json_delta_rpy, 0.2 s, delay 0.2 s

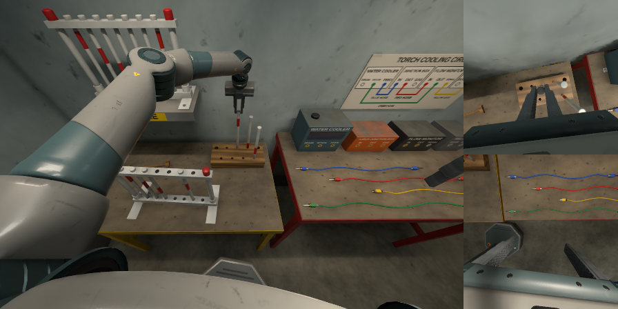R 412 -538 481, 0 0 -100, 0 -100 0, 128. L 839 80 351, 25 3 -97, 10 -100 0, 20. Base. Camera 133 9 826, 64 10 -76, 15 -99 0

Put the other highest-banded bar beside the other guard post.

{"right": {"position": {"x": -0.3, "y": -0.2, "z": 0.0}}, "left": {"position": {"x": -26.1, "y": 12.8, "z": 35.4}, "grip": 0.00}}
